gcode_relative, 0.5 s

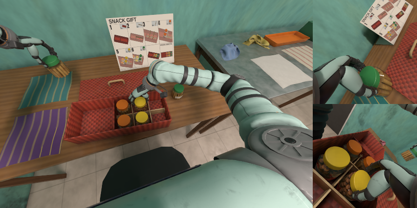R 423 -43 87, 1 -1 -100, 9 100 -1, 51, tips 13 8 104, 17 72 105, 4 71 105. L 643 292 233, 0 0 -100, -94 34 0, 50, tips 12 -8 105, 18 -71 106, 3 -70 105. Base. Head -17 52. Camera 135 -21 542, 48 -18 -86, -29 -96 4

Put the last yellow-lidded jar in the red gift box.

T1 G91 G1 X0.4 Y0.6 Z-3.9 A0.0 B0.0 C0.0 S51.6
T1 M100 (thumb) -0.9 -16.6 1.4
T1 M100 (index) 0.6 10.6 0.5
T1 M100 (middle) -1.0 6.5 0.7
T2 G91 G1 X0.0 Y0.0 Z0.0 A0.0 B0.0 C0.0 S35.8
